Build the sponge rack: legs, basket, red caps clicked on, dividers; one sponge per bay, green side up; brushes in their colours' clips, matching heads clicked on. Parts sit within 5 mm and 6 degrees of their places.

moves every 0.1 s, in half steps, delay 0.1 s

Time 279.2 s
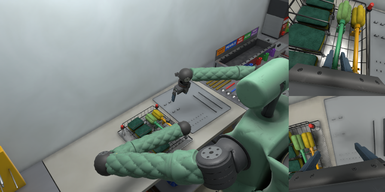C541 R545798583487598516579500562110e678757581 L518829526460577550578500562023e440765427

R555484530498500496500e541478496 L496444495498500499500
R530490516 L490430487492500494500
L479428478486500489540e475452483
L468430470478500483540e468444470
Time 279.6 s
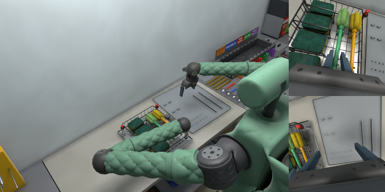C541 R558796590489598514578500562110e689751580 L518820525461578548578500562023e437760426

L463434463472500478540e466444459
L464436459468500475540e469446455
L462434458468500475540e472446455
R502498497 L462438458470500477535e474454455
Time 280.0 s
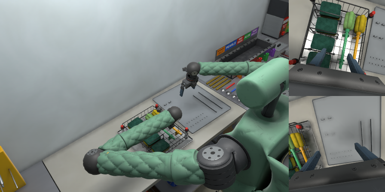C541 R557796590489598514578500562110e690751580 L510806519474591532578500562075e430748418

L462438460471500475500e479456458
L469446465476500479500
L477458474481500485500
L487478485489500491500
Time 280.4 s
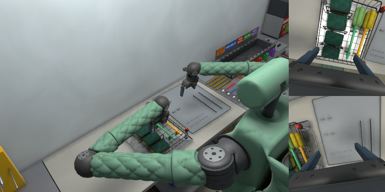C541 R558796590489598514578500562110e690751580 L503793511490599513578499562110e426738408

L495490494
hold
hold
hold
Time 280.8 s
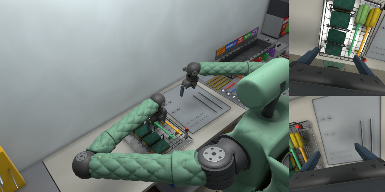C541 R558796590489598514578500562110e690751580 L501790509494599508578499562110e425737406

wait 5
L500498497
R498496496 L498500496
hold
hold
hold
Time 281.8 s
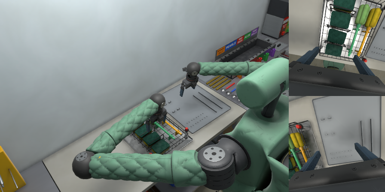C541 R557796590489598514578500562110e690751580 L501791509494599508578500562110e425737406

hold
hold
hold
hold
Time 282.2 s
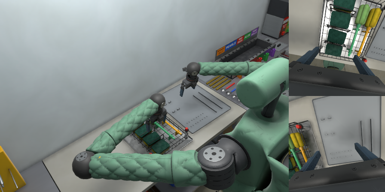C541 R557796590489598514578500562110e690751580 L501791509494599508578500562110e425737406

hold
hold
hold
hold
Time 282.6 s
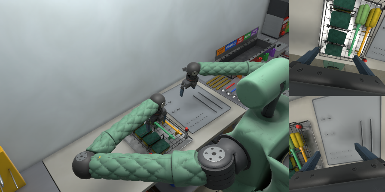C541 R557796590489598514578500562110e690751580 L501791509494599508578500562110e425737406

done
